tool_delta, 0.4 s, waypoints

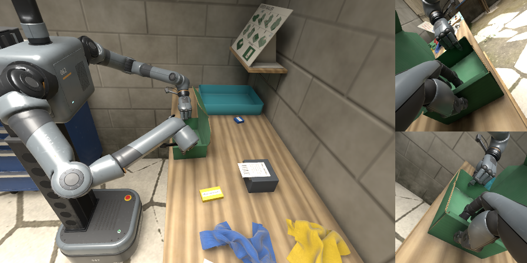R -33 608 674, 1 99 16, -3 -16 99, 0, tips 15 36 123, 24 56 123, 6 46 62, -14 43 57. L -49 604 910, 4 99 -15, -25 16 96, 0, tips 16 -41 123, 25 -62 123, 6 -45 63, -14 -43 57. Base. Camera 662, 3 59 80, 100 -5 0

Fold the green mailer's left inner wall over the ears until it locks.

R501498509500502500500t506526489i498482491m500499501r500500500 L498500507525502500501t504475488i499518493m500500501r500501500 B500500500
